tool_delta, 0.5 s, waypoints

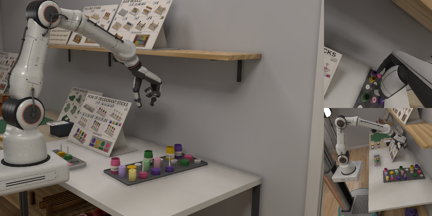R -74 331 1862, -3 100 9, 82 -2 58, 28, tips 21 32 176, 21 102 179, 9 62 105, -14 57 94, -31 56 85. Base. Camera 626, 0 19 98, 100 -1 0

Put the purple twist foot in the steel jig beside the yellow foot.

R348512617503502461499t500500500i500499500m500500500r500500499l500500500 B500500500
